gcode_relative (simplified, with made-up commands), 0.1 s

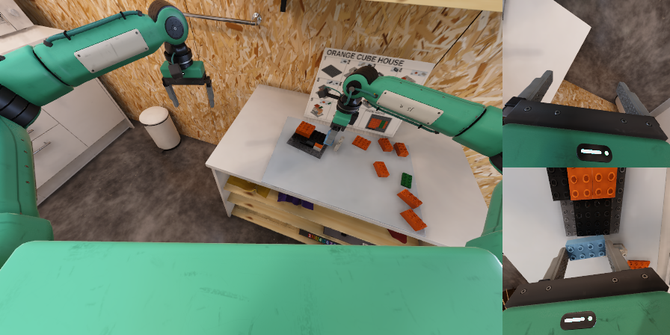R 608 -307 105, 0 0 -100, 89 -45 0, 62. L 621 199 235, 0 0 -100, 0 100 0, 110. Base. Camera 127 0 573, 57 1 -82, 1 -100 0

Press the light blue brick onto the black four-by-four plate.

T1 G91 G1 X12.1 Y10.5 Z1.3 A0.0 B0.0 C-1.7 S53.0
